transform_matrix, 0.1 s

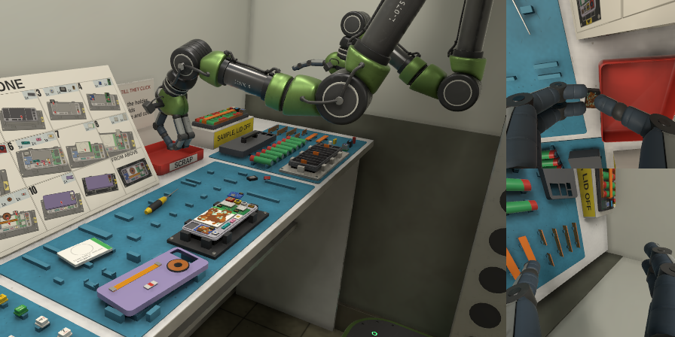R 502 -220 177, 76 0 -64, 64 0 76, 126, tips 0 -75 146, 12 74 147, -12 74 147. L 631 293 71, 0 0 -100, 98 -19 0, 8, tips 0 13 129, 12 -12 130, -12 -12 130. Base. Camera -71 1110 425, 47 -81 -35, -86 -52 6
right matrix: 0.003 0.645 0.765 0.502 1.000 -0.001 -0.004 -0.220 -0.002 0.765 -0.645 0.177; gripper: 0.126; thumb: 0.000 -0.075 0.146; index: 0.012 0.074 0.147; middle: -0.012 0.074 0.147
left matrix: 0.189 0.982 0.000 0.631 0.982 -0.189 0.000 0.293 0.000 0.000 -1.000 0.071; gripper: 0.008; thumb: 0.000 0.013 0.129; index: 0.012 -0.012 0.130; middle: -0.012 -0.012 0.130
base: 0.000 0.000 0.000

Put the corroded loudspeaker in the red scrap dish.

right matrix: 0.003 0.644 0.765 0.502 1.000 0.000 -0.003 -0.220 -0.002 0.765 -0.644 0.177; thumb: 0.000 -0.076 0.146
left matrix: 0.250 0.968 0.003 0.691 0.968 -0.250 -0.003 0.234 -0.002 0.004 -1.000 0.071; gripper: 0.000; thumb: 0.000 0.009 0.127; index: 0.012 -0.009 0.128; middle: -0.012 -0.008 0.129
